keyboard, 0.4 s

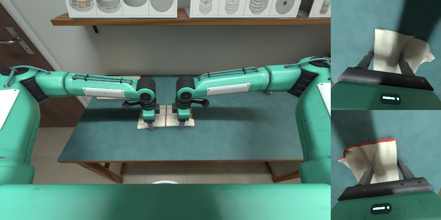R 76 491 341, 0 100 1, 2 1 -100, 75. L -69 492 335, 1 100 1, -3 -1 100, 76. Base. Head 0 50. Camera 1287, 0 77 64, 100 0 0

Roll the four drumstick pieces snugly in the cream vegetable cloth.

R> s3 x7 L> x8
